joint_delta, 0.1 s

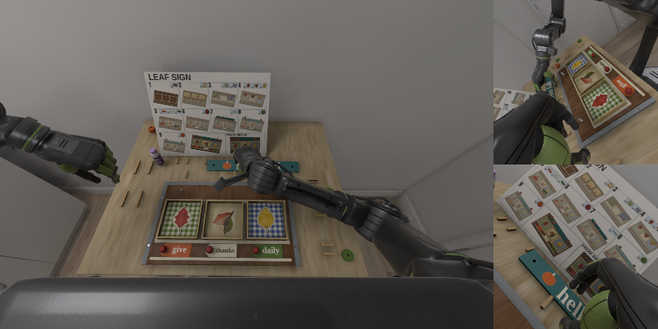R joints 36 20 -67 115 1 -79 57, 442 20 866, 21 7 -97, 93 28 22, 42, tips 15 18 124, 24 75 125, 6 75 126, -10 40 66, -22 39 60. L joints 68 91 -70 111 125 -77 -76, 322 354 998, 0 0 -100, 1 100 0, 18, tips 15 -23 124, 15 -70 125, 6 -43 74, -10 -40 66, -21 -39 60. Torso joints 448. Base. Head 0 56. Camera 93 2 1405, 56 0 -83, 0 -100 0

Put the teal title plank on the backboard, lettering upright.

R497492513475458466553499t500500500i500500500m500500500r500500500l501500499 L499500499500500501499499t500500500i500501500m500500499r500500499l500500499 B500500500 E501500
